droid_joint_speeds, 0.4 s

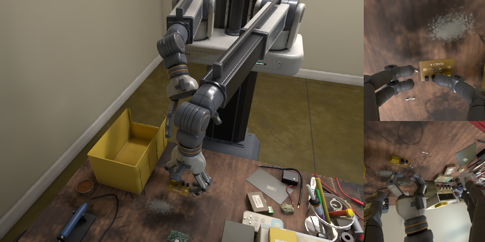R joints -7 88 7 28 -53 -118, 604 -8 164, 53 45 -72, -48 86 17, 126, tips 0 -75 146, 12 74 147, -12 74 147. L joints -13 84 266 3 -84 91, 716 8 38, 0 -5 -100, -20 -98 5, 29, tips 0 24 129, 12 -22 131, -12 -22 131. Torso joints 603. Camera 1164 145 638, -75 -25 -62, -31 95 0

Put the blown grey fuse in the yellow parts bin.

[0.45, 0.10, 0.018, -0.02, -0.08, 0.05, 0.00, 0.000, 0.000, 0.000, 0.000, 0.000, 0.000, 0.000, 0.000, 0.000, -0.03, 0.01, 0.003, -0.09, -0.03, 0.04, 0.77, 0.000, 0.000, 0.000, 0.000, 0.000, 0.000, 0.000, 0.000, 0.000, 0.000]
